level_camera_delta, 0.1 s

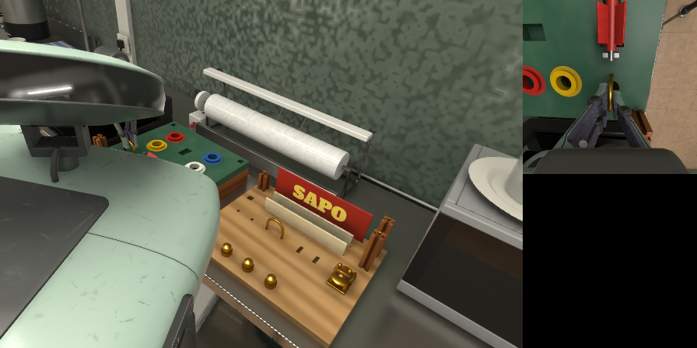R -342 570 879, 4 100 5, -61 6 -79, 6. Base. Camera 704, 6 59 80, 99 -11 0

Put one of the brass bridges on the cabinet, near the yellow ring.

R500509500500500500494 B500500500
